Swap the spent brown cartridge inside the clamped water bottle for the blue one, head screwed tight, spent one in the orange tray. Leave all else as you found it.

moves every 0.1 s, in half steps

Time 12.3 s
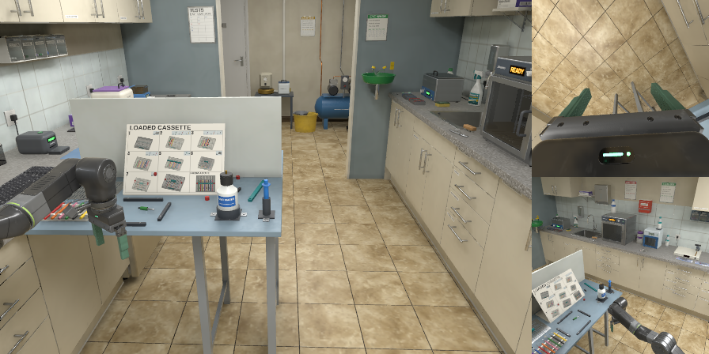C522 R390648485500600500421500561110e351593401

R500498496500500500460
R502492490502506500500
R505482478504514498500
R510466458506526498500
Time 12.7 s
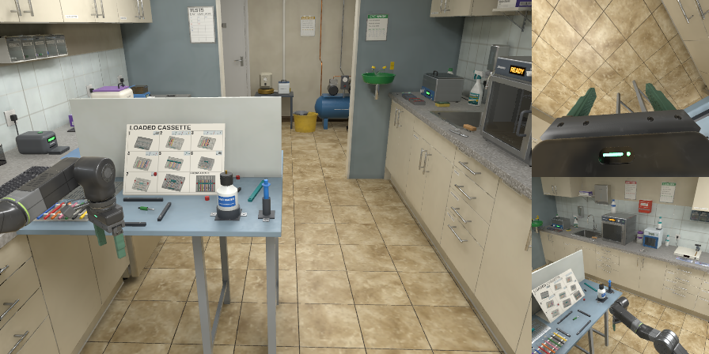C522 R391645483501600502426499567080e351587398

R513452440510538496500
R517440425514548497500
R520430415516556499500
R524426409518562501500
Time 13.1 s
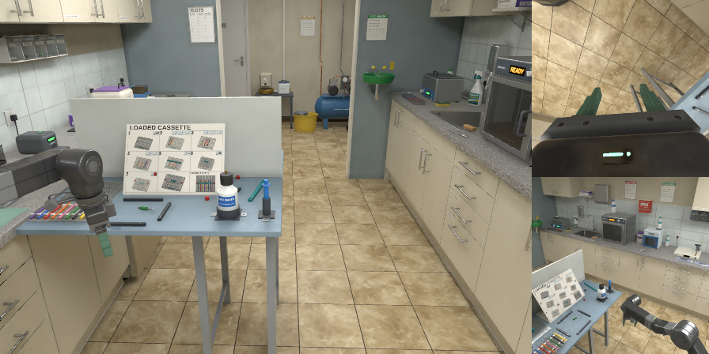C522 R395632466505599512456492589070e350560381

R524426407518564503500
R522426407518562505500
R524426407520562505500
R522426407520560507500
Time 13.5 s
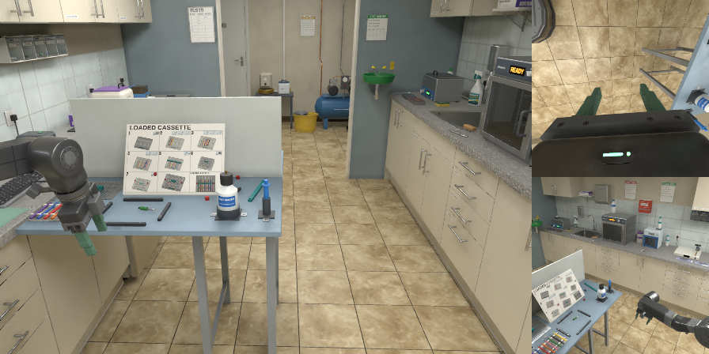C522 R401616446510597523502476597070e347541359

R522424407520560509500
R522424409522560511500
R522426409523560513500
R522426409523558515500
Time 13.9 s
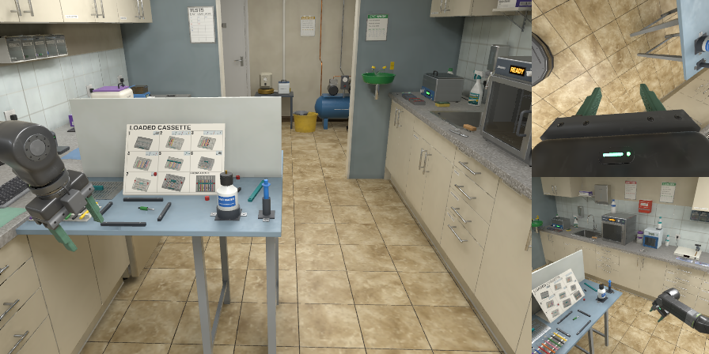C522 R406600427514593534546463581070e342530337

R522426407523558515500
R524424407523558517500
R522424407525556519500
R522426409525556521500
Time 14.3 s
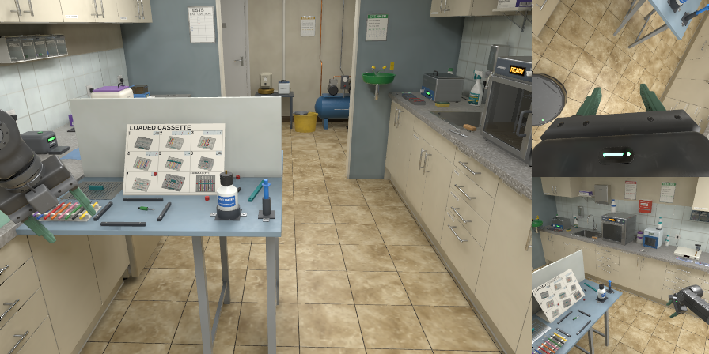C522 R410586409518588543576459551070e335524317

R522424409527554523500
R522424409527552523500
R522426409527552525500
R522426409529552527500
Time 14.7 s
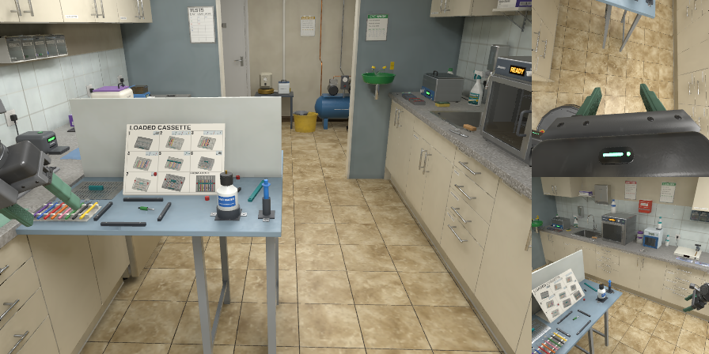C522 R416568387523581554596472502070e327523304

R522426409529550527500
R520430417527544527500
R517440429523538525500
R514454447517530519500
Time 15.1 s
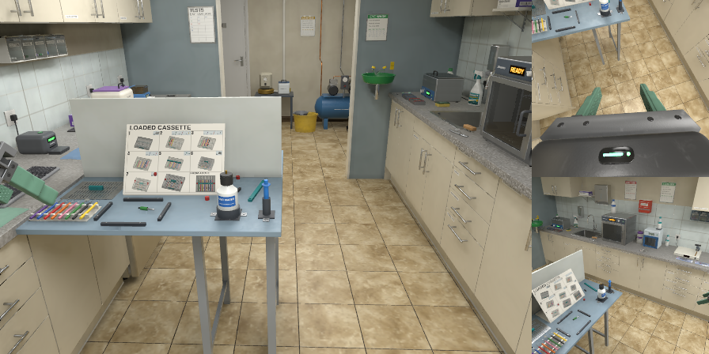C522 R420555371526575561595492471070e319523299

R510468462513520513500
R505482478508512508500
hold
hold
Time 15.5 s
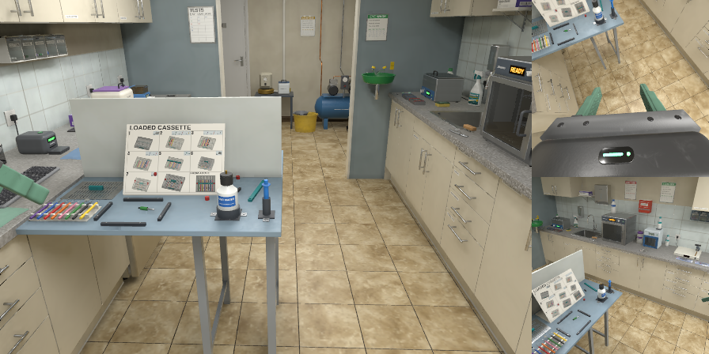C522 R421550365527572563592500461070e318523299

hold
hold
hold
B502498501
B504495502
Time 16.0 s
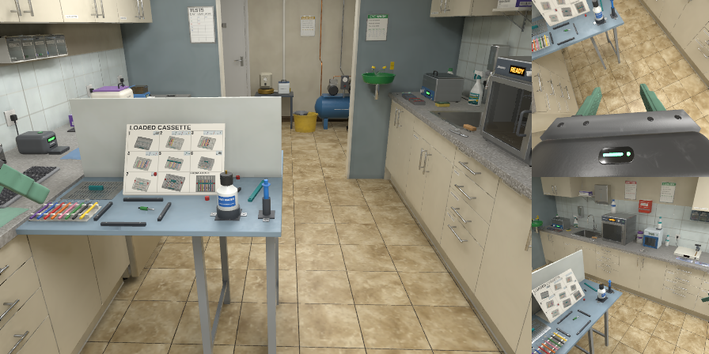C522 R421550366527572563592500461070e318523299

B507492503
B510489505
B513486506
B515482507
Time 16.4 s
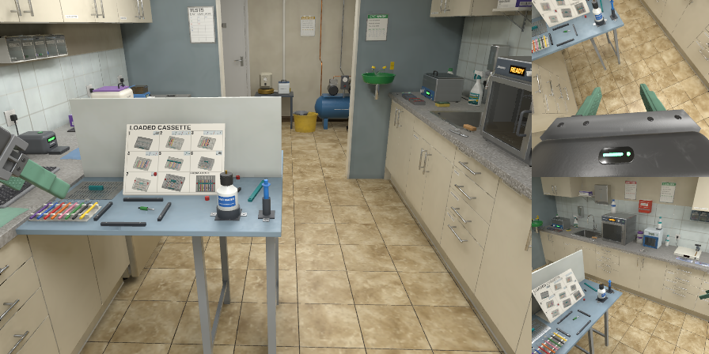C522 R426550369526572564593500462070e324523301

B518479508
R502500500 B520476510
B523474511
B526471513
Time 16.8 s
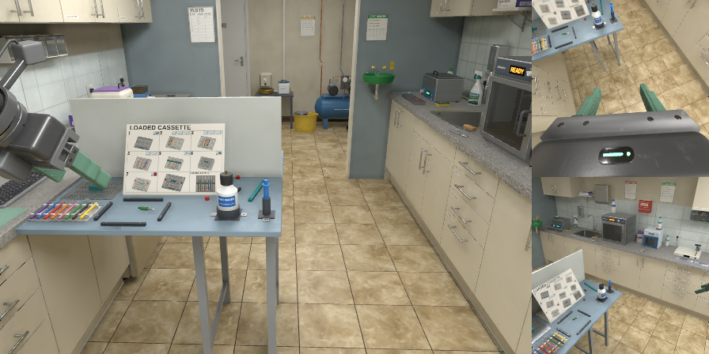C522 R438550377524572565594500465070e336523305

B528469514
B530466514
B532463515
B535460517
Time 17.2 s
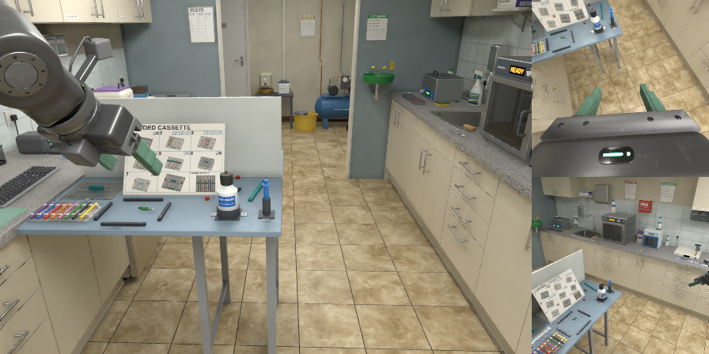C522 R453550389521572566595500469070e354523312

B537459518
B539457518
B540455519
B542452520
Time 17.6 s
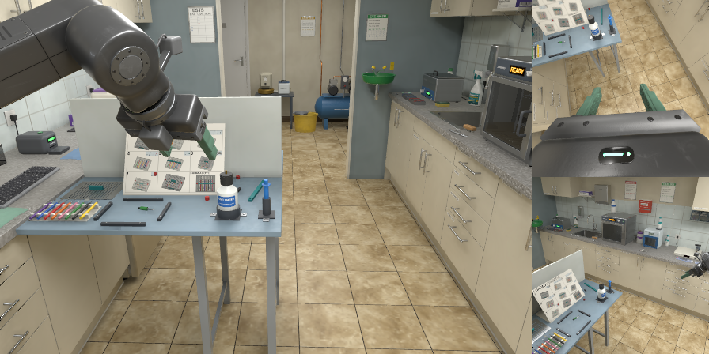C522 R471550405517573567597500475070e376523323

B544451521
B545450521
B546448522
B548447523
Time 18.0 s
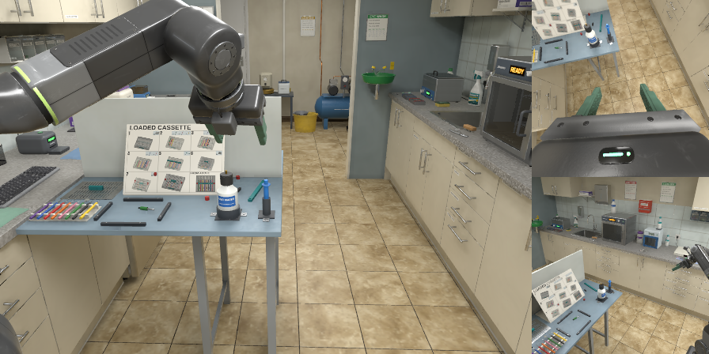C522 R489550422513573568598500480070e401523336

B549446523
B549445523
B550445524
B550444524
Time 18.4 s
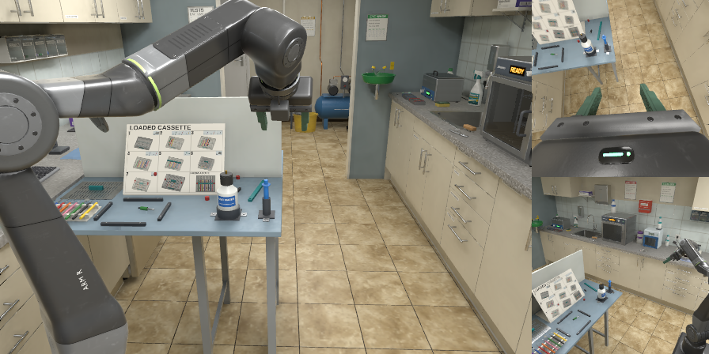C522 R511550448508573568599500488070e428523353

B551444524
B551443524
B551444524
B550444524
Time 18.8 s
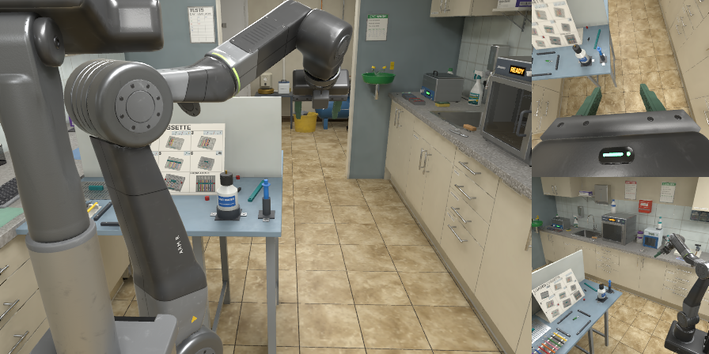C522 R530551473503573569600500496070e454523372

B550444524
B550444523
B549445523
B548446523
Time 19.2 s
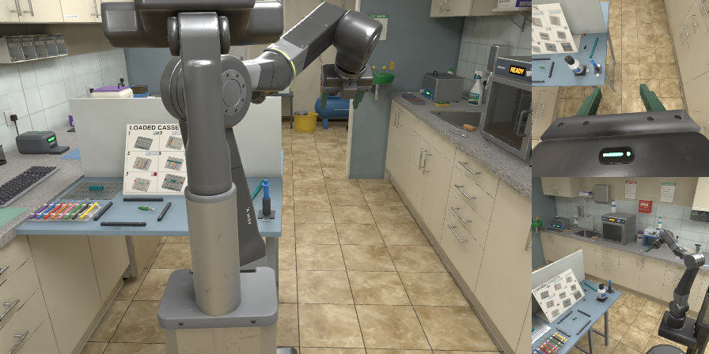C522 R547551499498573569600500503070e478523393

B547448523
B546449522
B545450521
B544451520
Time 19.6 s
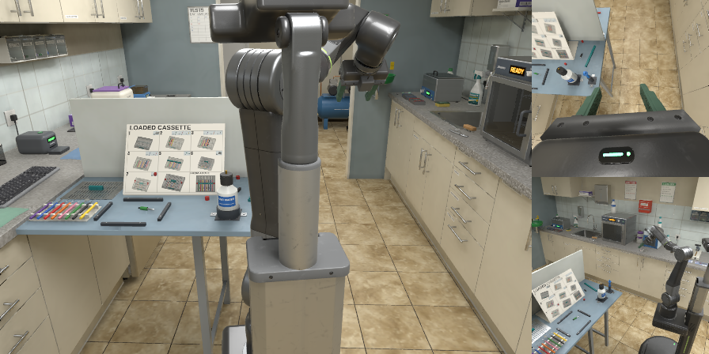C522 R559550521494573569600500509070e499523413

B542453520
B540455519
B538457518
B536459517
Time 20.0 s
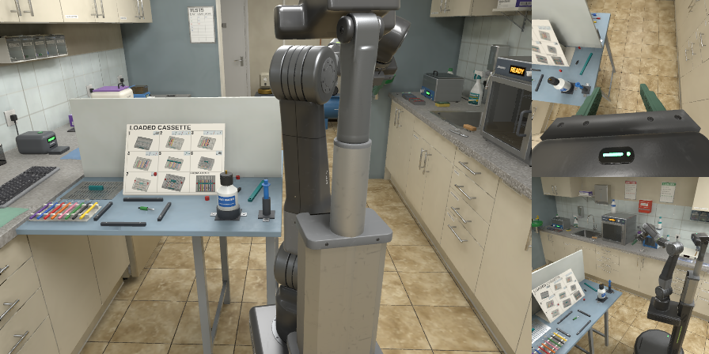C522 R572551546490573568599500515070e517523433

B534461517
B532464516
B530466514
B528469513
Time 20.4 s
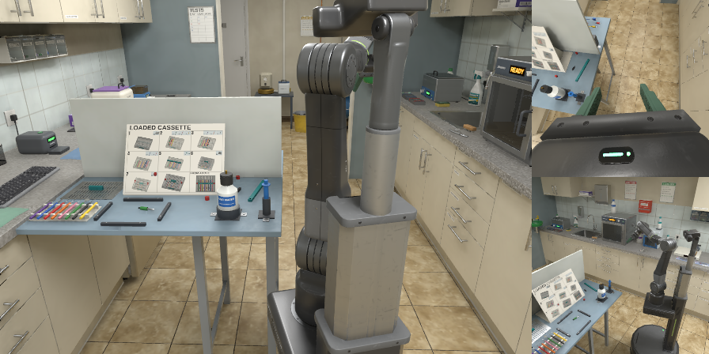C522 R579551564486573567598500520070e530523449

B525472512
B523474511
B520477510
B517480508
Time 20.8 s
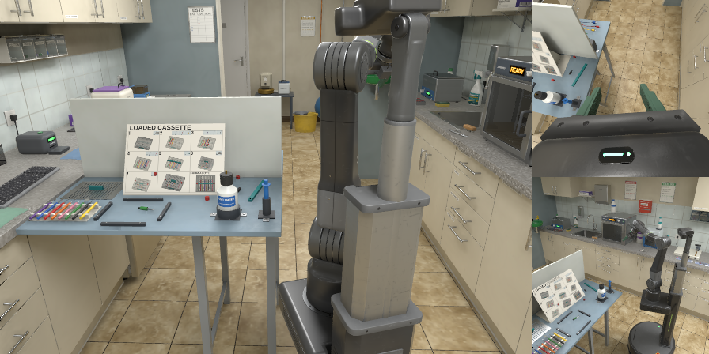C522 R584551577484573567597500523070e539523461

B515483507
B512486506
B509490505
B506493503
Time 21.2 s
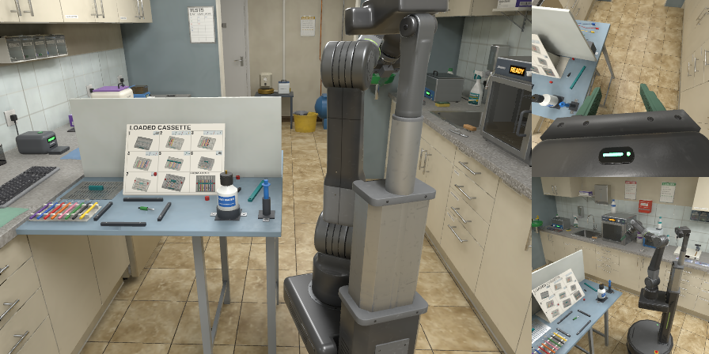C522 R586551583483573567597500524070e544523467

B504496501
B502498501
B502496504
B503492509
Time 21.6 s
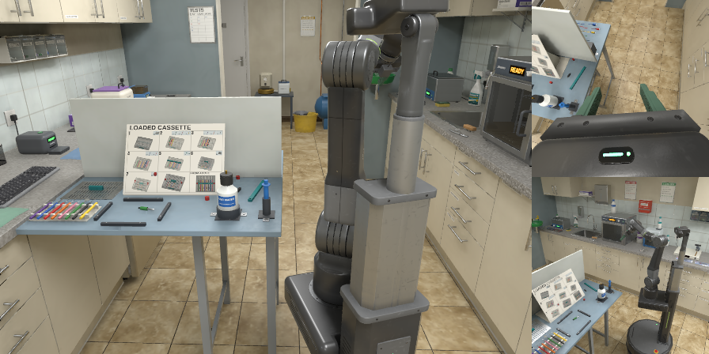C522 R586550585483572567597500525070e545523469

B505486514
B508481519
B510476523
B512472528
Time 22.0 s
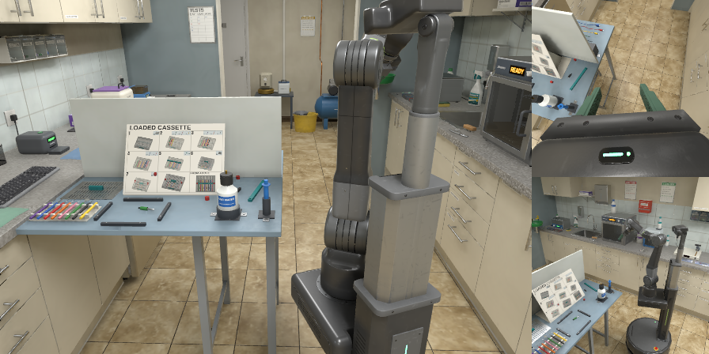C522 R586550592479573565595500531070e551523474

B514468533
B516463538
B518459542
B520455546
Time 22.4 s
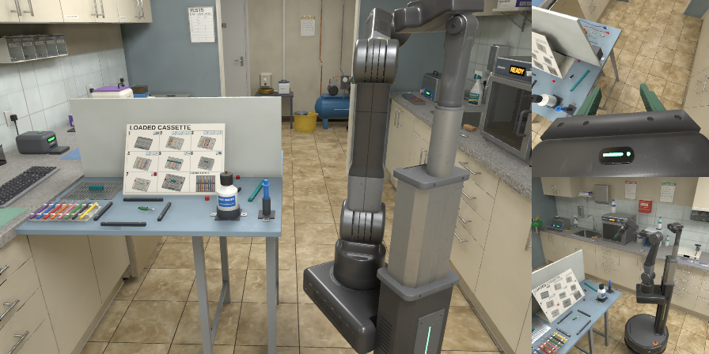C522 R584550605472572563591500541070e563523484

B522452550
B523448554
B525445557
B527443560
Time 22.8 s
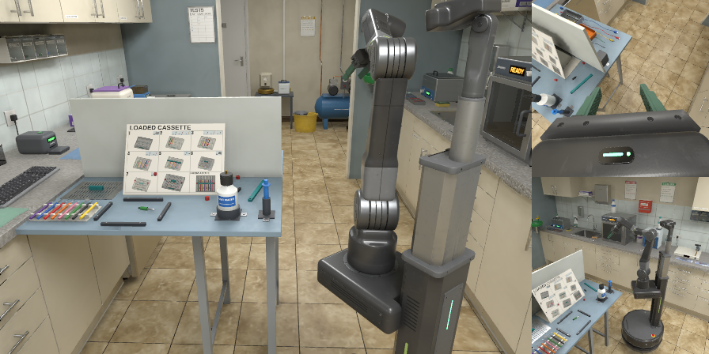C522 R579550627461572557582500557070e578523502

B528440562
B529438564
B530436566
B530435568
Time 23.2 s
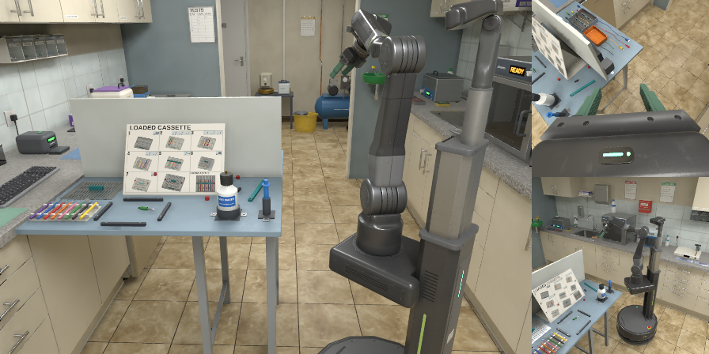C522 R568550649451573548570500572070e592523526

B531434569
B532433570
B532433570
B532433570
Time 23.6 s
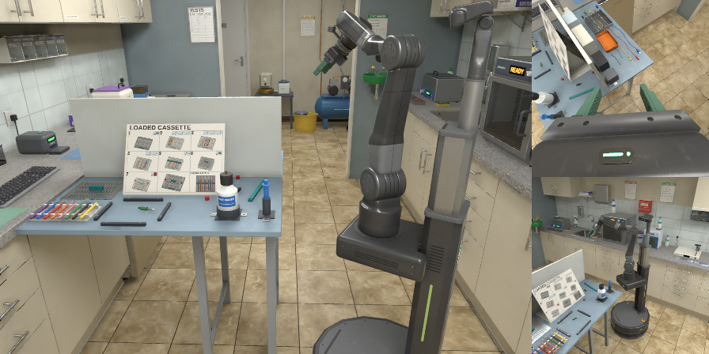C522 R555550668443573538555500583070e601523554

B532433570
B531433569
B530435568
B530436567
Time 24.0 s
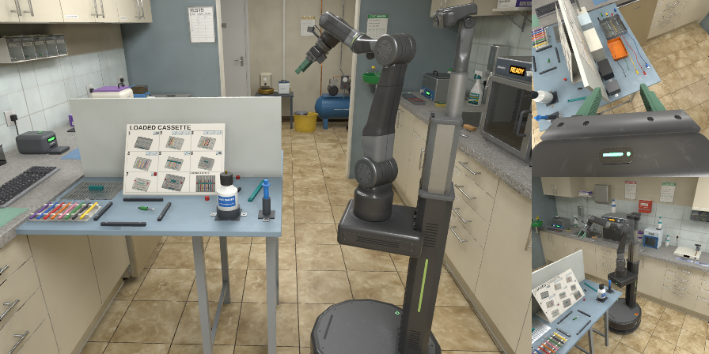C522 R533550687435573524534500594070e605523584

B529438565
B528440562
B527442560
B525445557
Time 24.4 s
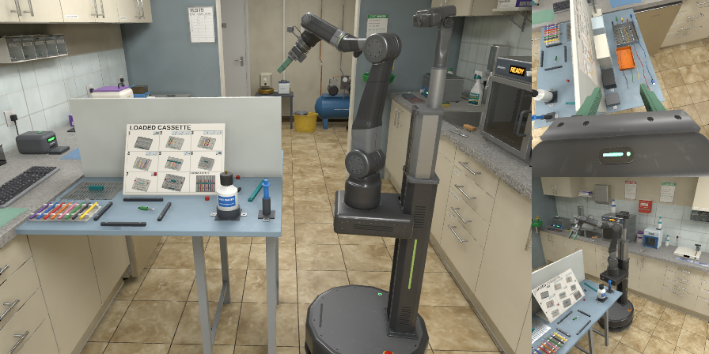C522 R512550698432573511516500599070e602523611

B523448554
B522451550
B520455546
B518459542
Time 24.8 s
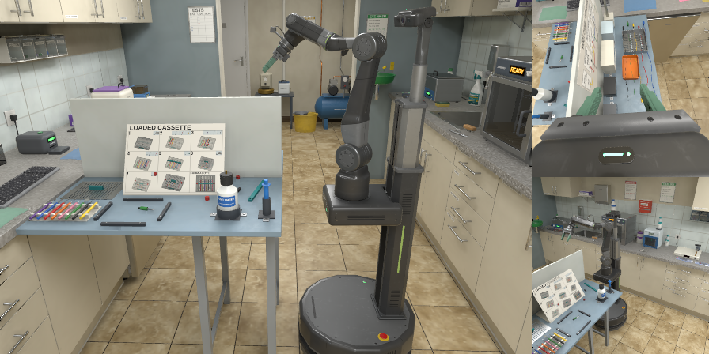C522 R495551705431573501502500600070e596523632

B516463539
B515467534
B513471529
B510476524
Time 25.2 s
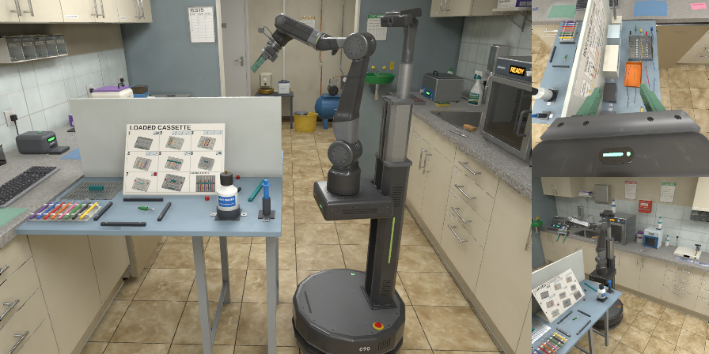C522 R482551707431573494492500600070e590523646

B508481520
B506486515
B504491509
B501496504
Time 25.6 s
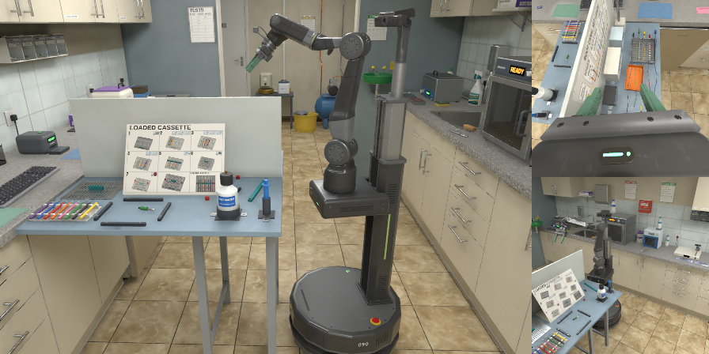C522 R478551708432573491488500599070e588523652

hold
hold
hold
hold
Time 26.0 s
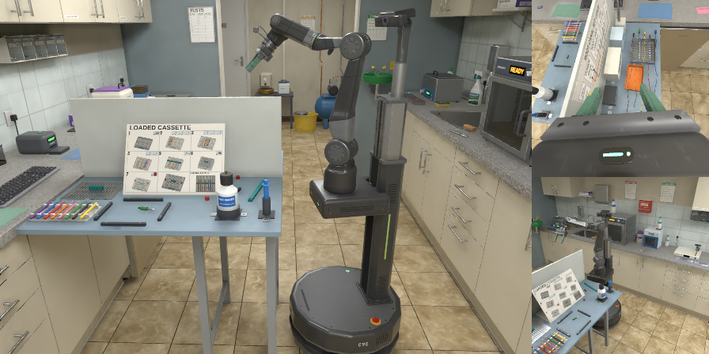C522 R478550708432573491488500599070e588523652

R499502480504496496500
R498504456508492492500
R497506428513488487500
R496508406517482481500
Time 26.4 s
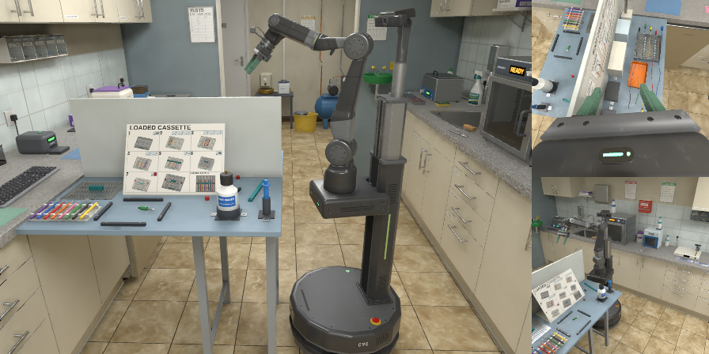C522 R478552696438578492480494598070e590523652

R495512390519478477500
R495512380519476477500
R495512376517474477500
R495512376515474475500
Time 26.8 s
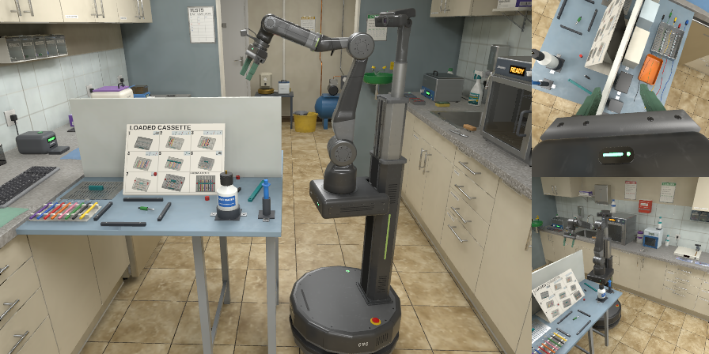C522 R477554674452588494464486592070e592523656

R493518378515474475500
R491526378513474477500
R489532379509476478500
R489538381507478480500
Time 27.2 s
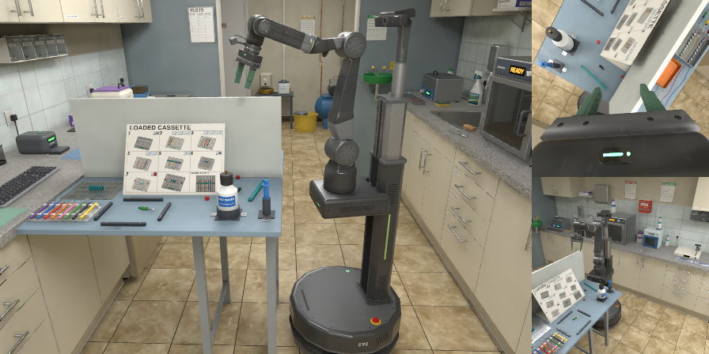C522 R475560644471596497443485581070e583523657

R487546383507478480500
R487552385505480482500
R485558391503484484500
R484564395503486486500
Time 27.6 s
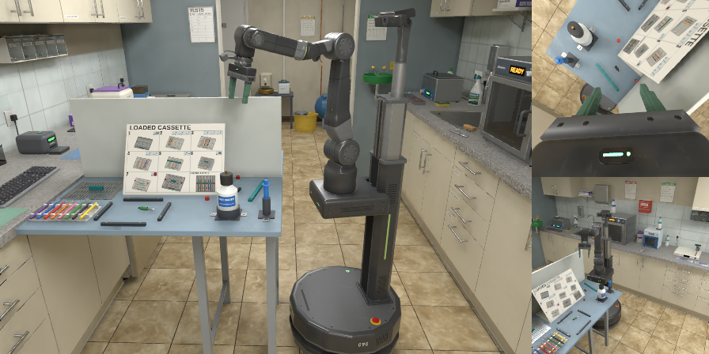C522 R472571620483599499431489572070e570523651

R482570397503486488500
R482572401500488490500
R482574403500490490500
R482574403500490490500
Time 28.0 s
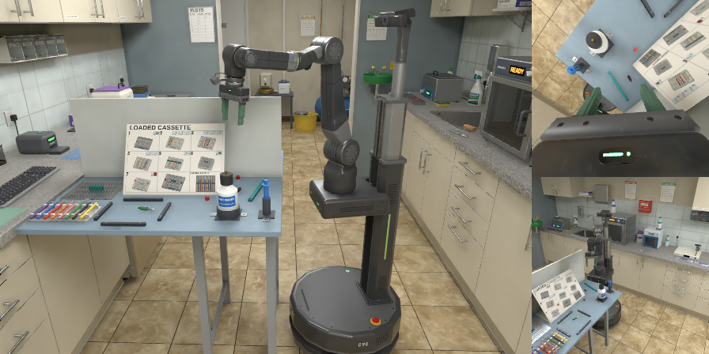C522 R468587598491600500424494565070e557526641

R482574403500490492500
R482572405500490492500
R484570409500490490500
R486566417498490492500
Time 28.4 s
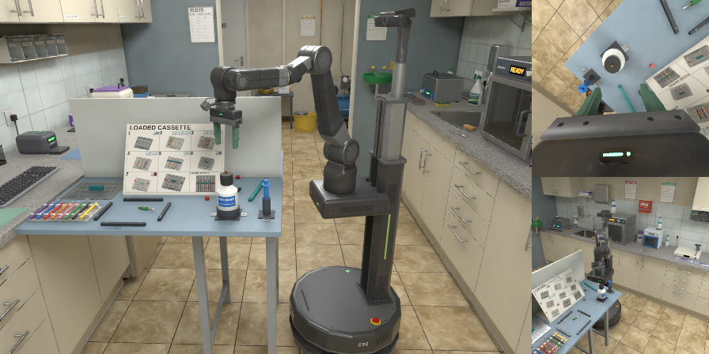C522 R464603577499600501419498559070e545533626

R490560446498492496500
R497552476
R502540494
R502526500
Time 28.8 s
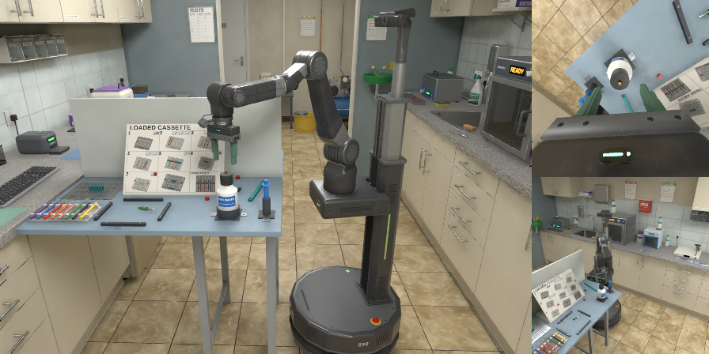C522 R463614571500600500418499557070e540537620

R502512502
hold
R502498504
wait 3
R502496504
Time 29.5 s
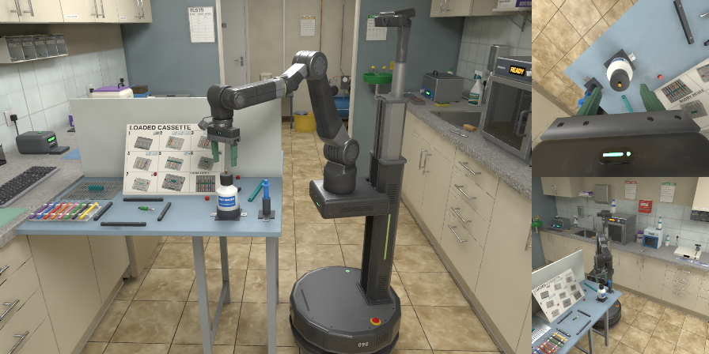C522 R463615572499600500418500557070e540538620

R504494504
R504496504
R504498504500500498500
hold
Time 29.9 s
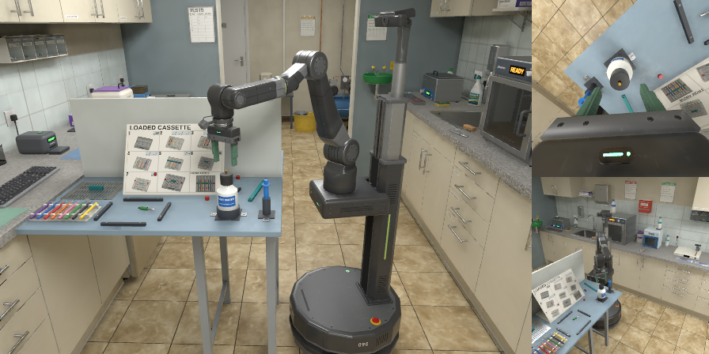C522 R463614572500600500418500557070e540537620

hold
R502512502
R502528502
R504540502
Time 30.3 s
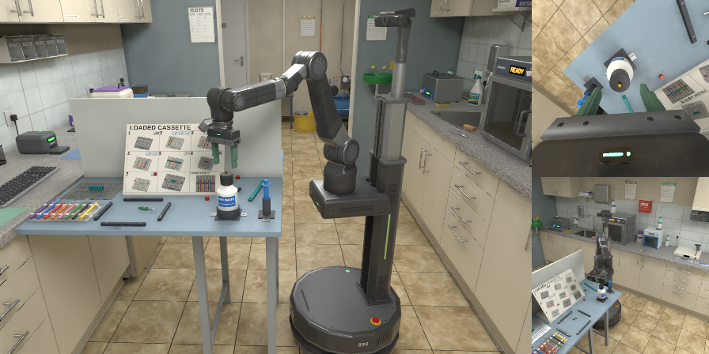C522 R463617572500600500418500557070e539538620

R504546502
R504548502
R504546502
R502538502
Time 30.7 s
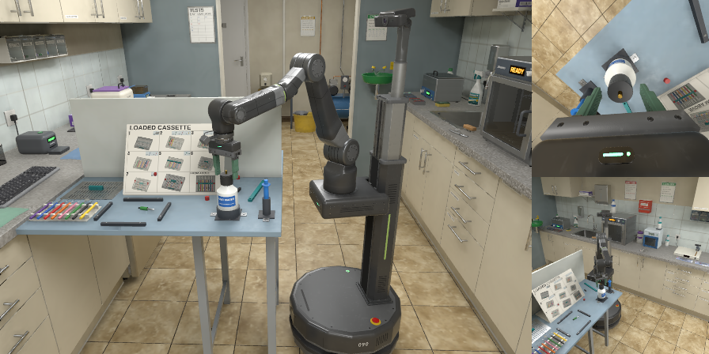C522 R463628572501600500418500557070e538539618

R502530502
R502516502
hold
hold
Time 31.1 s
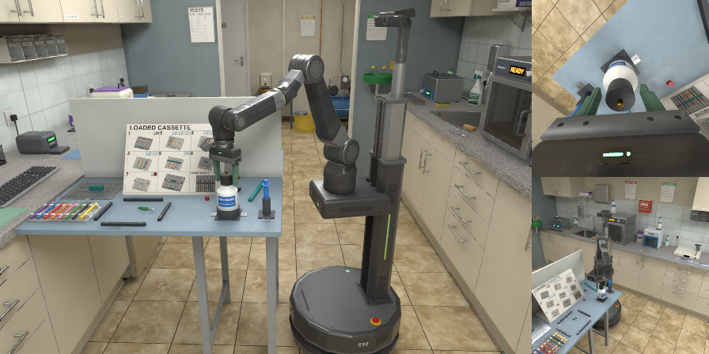C522 R463633572501600500418500557070e537540617

R502496502500500502465
hold
hold
hold
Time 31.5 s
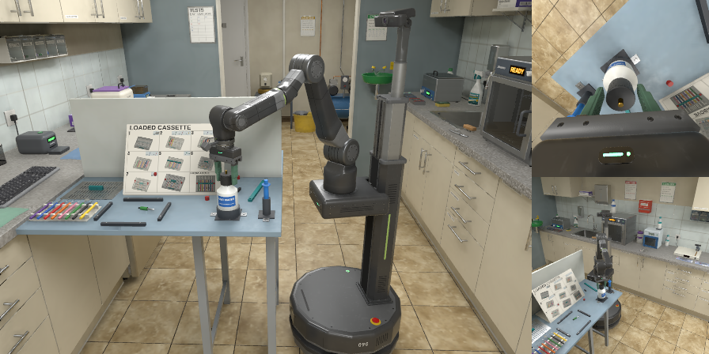C522 R463632572500600500418500557060e537540617

hold
hold
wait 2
R502498502498450500500
R500498502498400500500
